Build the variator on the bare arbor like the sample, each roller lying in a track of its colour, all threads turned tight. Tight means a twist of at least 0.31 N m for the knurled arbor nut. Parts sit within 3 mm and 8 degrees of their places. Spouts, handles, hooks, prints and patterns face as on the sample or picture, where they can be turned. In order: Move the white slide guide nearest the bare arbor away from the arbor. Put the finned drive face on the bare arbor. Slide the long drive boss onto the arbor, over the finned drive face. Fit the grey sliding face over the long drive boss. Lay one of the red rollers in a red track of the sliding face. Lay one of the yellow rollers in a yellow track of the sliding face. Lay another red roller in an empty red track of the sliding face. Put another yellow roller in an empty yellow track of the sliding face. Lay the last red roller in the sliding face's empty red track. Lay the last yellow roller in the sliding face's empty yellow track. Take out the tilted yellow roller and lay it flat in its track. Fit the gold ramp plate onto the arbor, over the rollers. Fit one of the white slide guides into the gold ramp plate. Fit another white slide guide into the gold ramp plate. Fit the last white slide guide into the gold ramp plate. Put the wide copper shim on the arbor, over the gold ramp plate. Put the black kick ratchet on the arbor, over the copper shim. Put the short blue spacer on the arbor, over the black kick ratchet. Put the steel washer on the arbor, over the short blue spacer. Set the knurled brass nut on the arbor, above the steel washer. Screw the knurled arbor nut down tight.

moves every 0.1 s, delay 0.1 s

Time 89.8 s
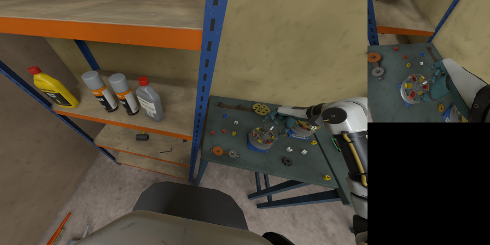C553 R596613332491600498459498591061t515497625i518599626m505546595r490540566l479539560e610597238 E509551

Rm501498490
Rm500500495
Rt500499500m500501497
R499494500t500517502i499488502
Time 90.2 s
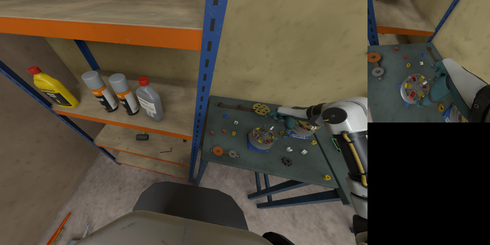C553 R596613332491600498459498591071t515488623i516606624m506543576r490540566l479539560e610597238 E509551

R500487500499500501500m500500499
R496477501497501505500i500487501
R489470503495503510500t500509500i500489500
R475472508493503513500t500510500i500489500
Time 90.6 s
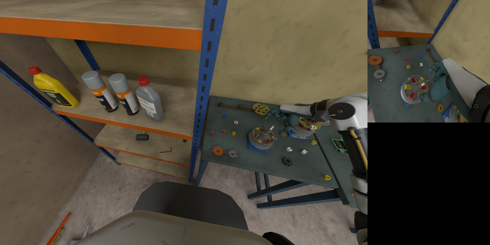C553 R595608332487599495460499592048t515505625i515592626m506543574r490540566l479539560e611595240 E509551

R459485515493501514500t500511500i500489500
R446501519493499514500t500509500i500489500
R442513519494497512500t500508500i500489500
R443522516495496510500t500508500i500493500
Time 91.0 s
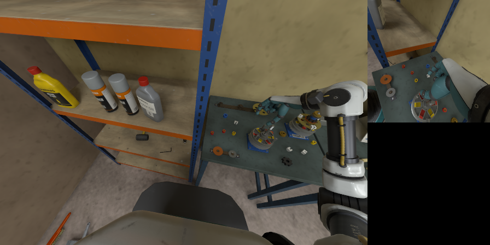C553 R579604337469594487461500592029t515516625i515578626m506543574r490540566l479539560e602602254 E509551

R446529513496496509500t500502500i500494500
R450534511497496507500t500504500i500496500
R452538510498495505500t500504499i500494499
R454541511498494504500t501512497i501488497m500500497r500500498l500500498
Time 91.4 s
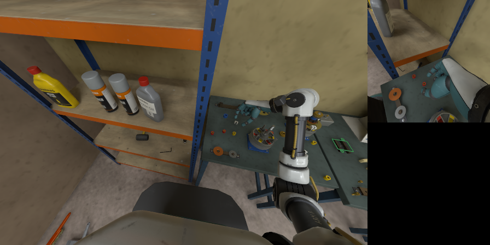C553 R559616342459589480456500590020t515522625i515570626m506543574r490540566l479539560e582615264 E509551

R455544511498494503500t500501500i500499500m500501500r499500500l500499500
R458543510499495502500t500498500m500500501r500500501
R464540509500496501500i499506501r500500501l500500501
R473534506500497501500
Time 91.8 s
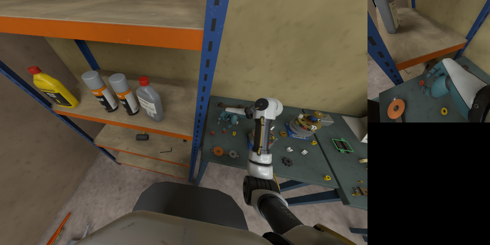C553 R543632346458587475450500586015t515525624i515568625m506543574r490540566l479539559e561623268 E509551

R484526503500498501500
R492515501
R497507500
hold
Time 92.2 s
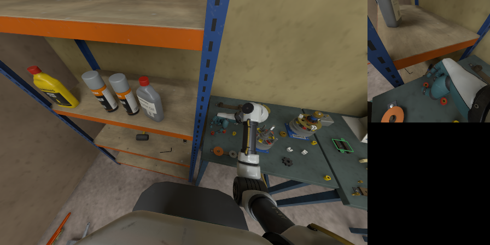C553 R538642347457586474447500585017t515524624i515569625m506543575r490540566l478539560e553625267 E509551

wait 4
R499498499
hold
hold
R499505498
R499511497500499499500
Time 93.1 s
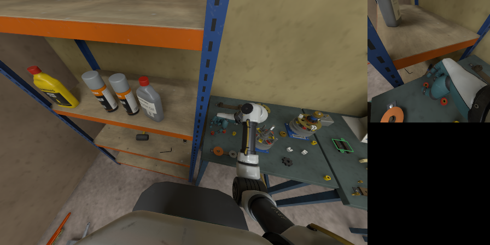C553 R538642347457586474447500585017t515524624i515569625m506543575r490540566l478539560e552625267 E509551

R499516497
R499514499
R499509499
hold
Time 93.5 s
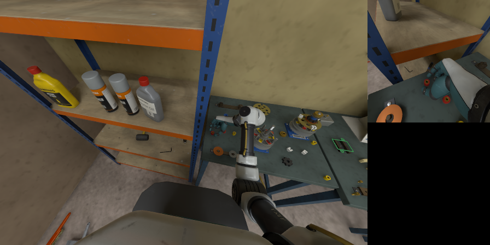C553 R538648347458587473447500585017t515524624i515569625m506543575r490540566l478539560e552625266 E509551

R499499499500500500500
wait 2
Rt500505500i500496500
hold
Ri500496500
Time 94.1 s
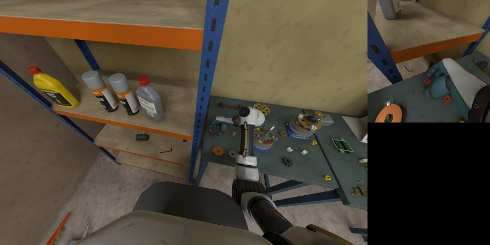C553 R538649347458587473447500585014t515526624i515568625m506543575r490540566l478539560e552626266 E509551

Rt500503500i500496500
Rt500503500i500496500
Ri500496500
Rt499503500i500495500
Rt499503500i500495500
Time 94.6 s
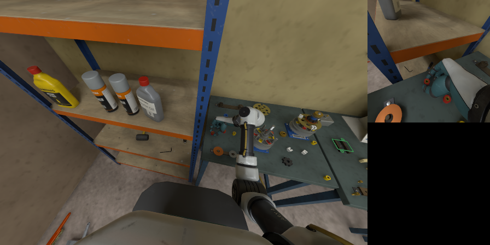C553 R538649347458587473447500585007t515531624i515563625m506543574r490540566l478539560e552626266 E509551

Rt500502499i500497499
Rt501506498i501494498m500500498r500500498l501500498
Rt502511497i502490496m500500497r500500497
Rt501511497r500500497l501500497
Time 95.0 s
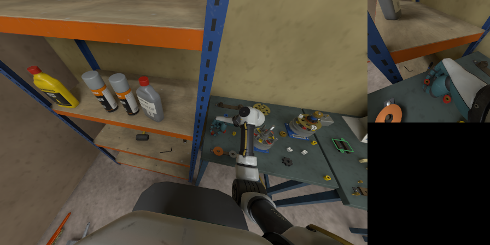C553 R538649347458587473447500585006t515531624i515561625m506543574r490540566l479539559e552626266 E509551

R499495499t501511497i502490497m500500497r500500497
R499489499501499500500m500500497r500500497l501500497
R502483497506495498500m500500497r500500497
R506481495513489495500i501490497m500500497r500500497l500500498
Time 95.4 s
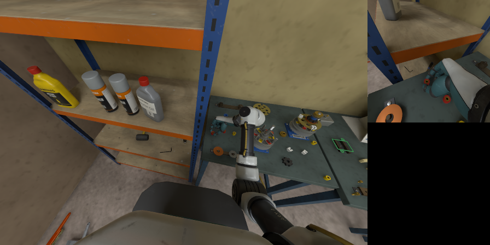C553 R538647346458587473446500584005t515532624i516560625m506543570r490540562l479539556e552625266 E509551

R509483491519484493500m500500497r500501497l500500498
R511485489522481492500
R512488488524479492500m500500497r500501498l500501498
R513491488525479491500
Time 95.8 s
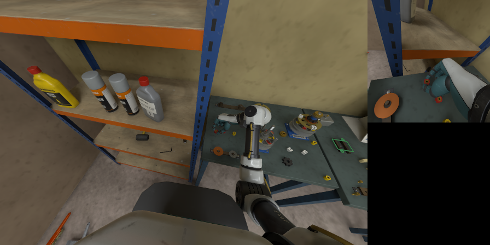C553 R541642345469594486432488572005t515532624i516560625m506544567r490540558l479539553e555626264 E509551

R514494487525479491500
R515495487526480491500m500501498r499501499l500501499
R515497486526480492500
R515499486526480492500
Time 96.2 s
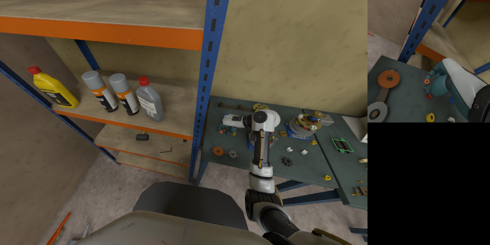C553 R547639341481598511413478545005t515532624i516560625m506544564r490541557l479540552e563627256 E509551

R515501485525480491500m500501499r500501499l500501499
R515502486525480491500
R515504486525480491500
R514507486525479491500
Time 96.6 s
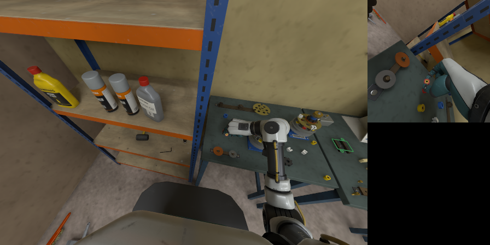C553 R554639337485591539403479513006t515532624i516560625m506545563r490542556l478542551e574627245 E509551

R514510486525480490500
R513512487525481490500
R511515490521484492500
R506516493514489495500
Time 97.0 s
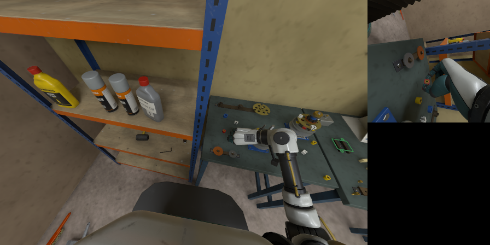C553 R559643333483576562402492482006t515532624i516560625m506545563r490542556l478542551e585623234 E509551

R503515496507494497500
R501511497
R500506498501499499500
hold
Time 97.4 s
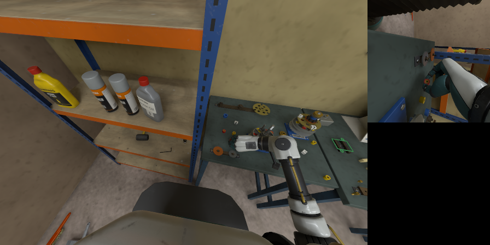C553 R561648331479568570404500471006t515532624i516560625m506545563r490542556l478542551e586622229 E509551

R499500500
hold
R499499500t502511497r500501500
Rt502508498i501493498
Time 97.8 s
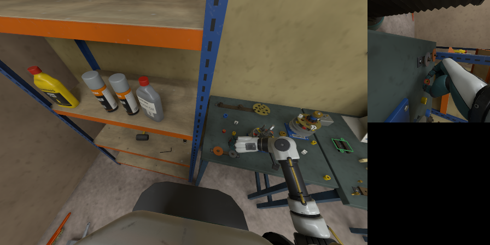C553 R561649331479568570404501471005t515532624i516560625m506545563r490542556l478542551e586622229 E509551

R499499500499500500500t500503499i500497499r499500500
R499499500498500500500t500499500i500501500r500499500
Rt500497500i500503500
Rt500495500i500505500
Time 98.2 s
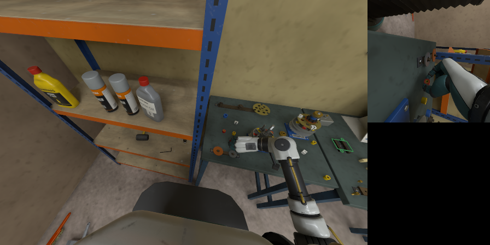C553 R561649331479569569404500471007t515531624i516561625m506545563r490542556l478542551e586622229 E509551

Rt500489500i500511500m500498504r500499504l500498504
Rt499492500i499509500m500499504l500499503
Rt500496500m500499508r500499507l501498506
Ri500501500m500499507
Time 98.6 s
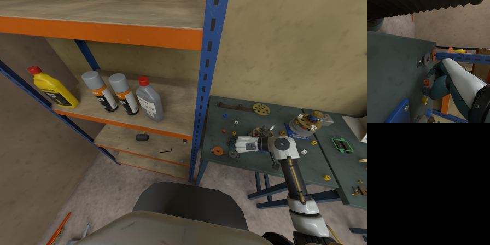C553 R561649331479569569404500471020t515522624i516571625m506544566r490541559l478540553e586622229 E509551

Rm500500506r500499504l500500503
Rm500500503r500500502l500500502
Rm500500502r500500502l500500502
R499499501r500500502l501499502
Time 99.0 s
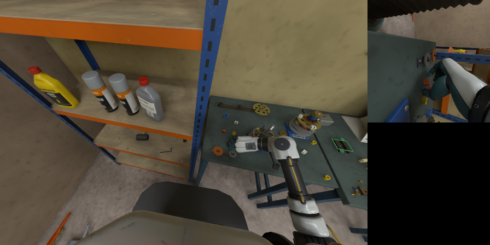C553 R561649331479569569404500471021t515522624i516572625m507544573r490540564l478540558e586622229 E509551

hold
hold
hold
R498497500496506502500
R498495501491513505500
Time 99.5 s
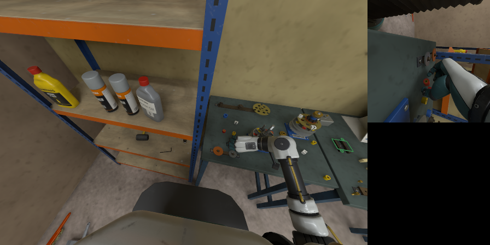C553 R561649331479569569404500471020t515522624i516572625m507543574r490540566l479539559e586622230 E509551

R498493502485521508500
R498492503481526510500
R498492503478529511500
R498493503477531512500
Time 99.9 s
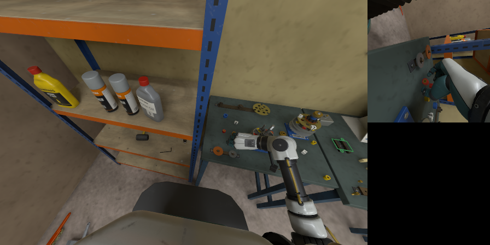C553 R561648332488579560401488495020t515522624i516572625m507543574r490540566l479539559e585623229 E509551

R498495504478531512500
R498496504478531512500
R499498504477530512500
R499498503477530512500
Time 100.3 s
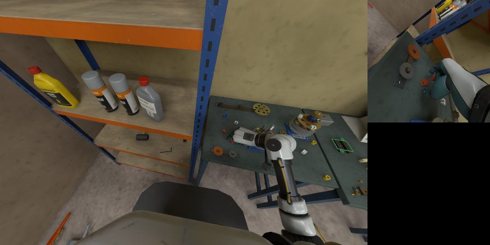C553 R561647332494592539410478538020t515522624i516572625m507543574r490540566l479539559e579626231 E509551

R500499503477530512500
R500499503477530511500
R500499504477530511500
R500499504478529511500
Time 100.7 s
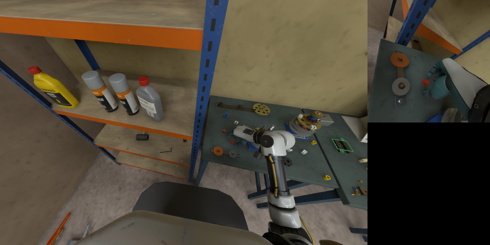C553 R562647332489599512436483575020t515522624i516572625m507543574r490540566l479539559e573629236 E509551

R500499503481524509500
R500499501486518507500
R499499500492510504500
hold
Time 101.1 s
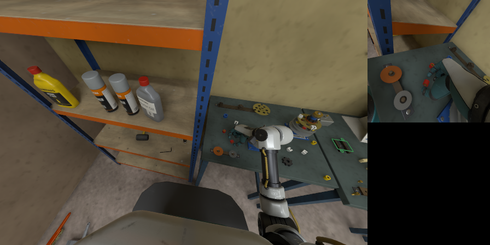C553 R561647333477597493465498594020t515522624i516572625m507543574r490540566l479539559e568630241 E509551

R499498500
hold
hold
Rt500504500i500495500
hold
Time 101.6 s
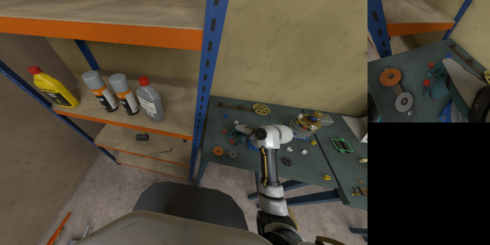C553 R561647333475596491469500595020t515522624i516572625m507543574r490540566l479539559e567630242 E509551

Ri500495500
Rt500503500i500495500
Rt500503500i500495500
Ri500495500
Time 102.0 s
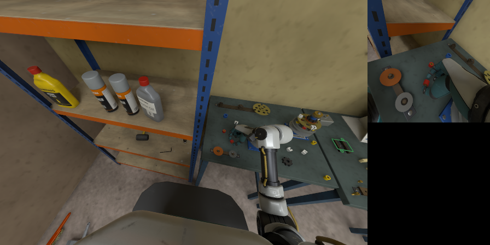C553 R561647333475597491469500595012t515527624i516565626m507543574r490540566l479539559e567630242 E509551

Rt500503500i500494500
Rt499503500i500494500
Rt499503500i500494500
Rt500504500i501494500
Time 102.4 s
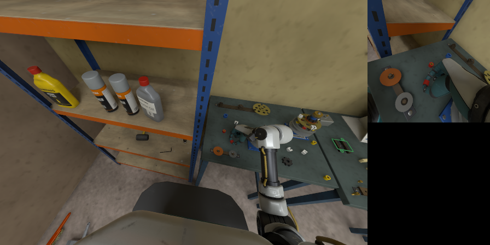C553 R561647333475597491469500595006t515530624i516559626m507543574r490540566l479539559e567630242 E509551

Rt500504500i500496500
Rt501503499i501495498
Rt501507498i502491496m500500498r500500498l500501498
Rt501511497i502488495m500500497r500500497l501500497
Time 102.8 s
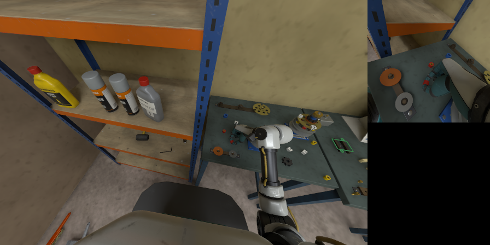C553 R561647333475597491469500595004t515531624i516556626m507543574r490540566l479539559e568630242 E509551

R499496500m500500497l501500497
R500490500t501512496m500500497r500500497l501500497
R503480502501499500500m500500497r500500497
R508470506503497500500m500500497l500500498
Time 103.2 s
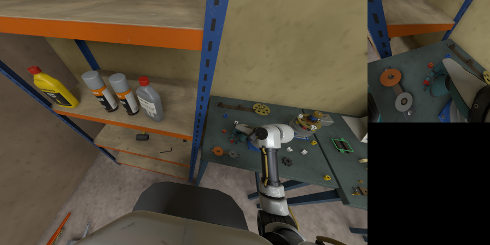C553 R562645333475597491469500595003t515531624i516555625m507543570r490540562l479539556e568630242 E509551

R516461513505493499500t501511497m500500497r500500497l500500498
R525456519507489499500
R534454522509486499500m500500497r500501497l500501498
R541455522511483500500
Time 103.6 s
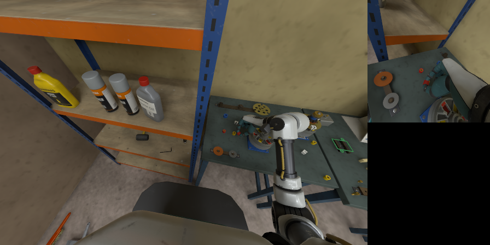C553 R569631338477597496459494591003t515531624i516555625m507544567r490540559l479539553e579624248 E509551

R548459517512482501500m500500497l500501498
R554466510512482502500m500501498r499501498l500501499
R555478495513484501500
R549492479513486499500
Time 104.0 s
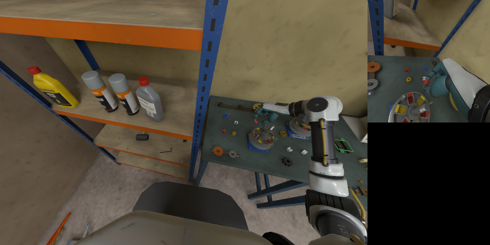C553 R588617344476597505439481577003t515531624i516555625m507544564r490541557l478541551e597608254 E509551

R536508472511490498500m500501499r500502499l500501499
R521520477507494498500
R507524487503497499500
R500523495
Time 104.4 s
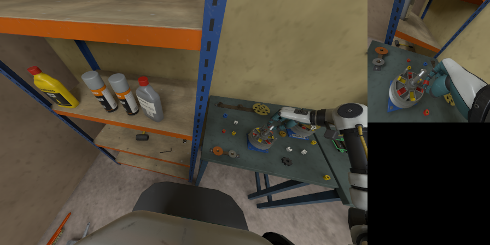C553 R600621337477596514430474567004t515531624i516555625m507545563r490543556l478542551e609597242 E509551

R498515499
R499507500
R499501500
hold
